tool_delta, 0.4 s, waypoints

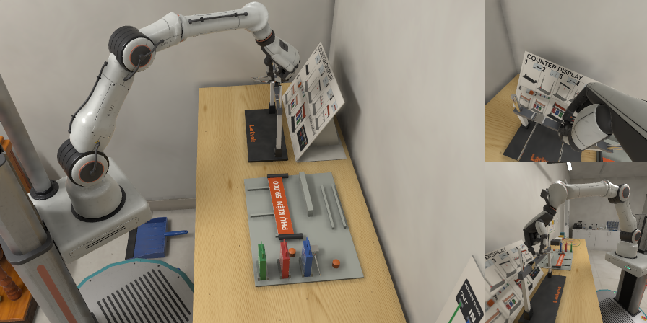R 95 904 1404, -20 95 22, 98 21 -3, 5, tips 18 50 176, 23 90 177, 9 64 89, -14 61 79, -31 59 72. Base. Camera 1168, -2 68 73, 100 3 0

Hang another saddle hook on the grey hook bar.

R499498503495500499495t504516495i502484495m500500500r500500500l501500501 B500500500
